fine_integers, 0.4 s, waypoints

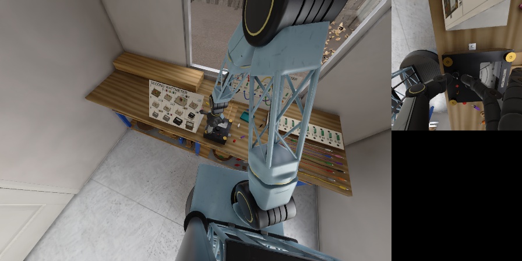R 481 192 874, 1 0 -100, 95 -31 1, 19, tips 0 -22 175, 30 121 160, 0 20 178, -30 120 161. Base. Camera 5 216 1662, 48 10 -87, 20 -98 0
48126,19242,87364,25434,18377,54,1851,0,-2202,17548,3034,12143,15994,0,1979,17777,-3034,12008,16106,0,0,0

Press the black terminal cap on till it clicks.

48091,19248,87291,25434,18377,54,740,0,-1607,17544,3034,12495,15650,0,1383,17777,-3034,12441,15692,-11,0,6
